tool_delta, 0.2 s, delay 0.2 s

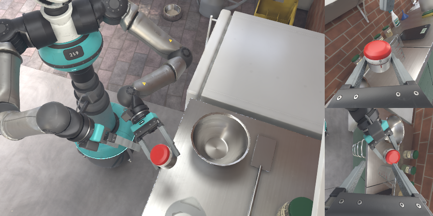R -105 738 315, 59 81 6, 77 -54 -34, 76. L 8 805 302, 52 18 -84, -79 47 -39, 61. Camera 1869, 0 86 51, 100 0 0

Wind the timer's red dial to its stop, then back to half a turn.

R509509523502498495500 L485533468497507513497
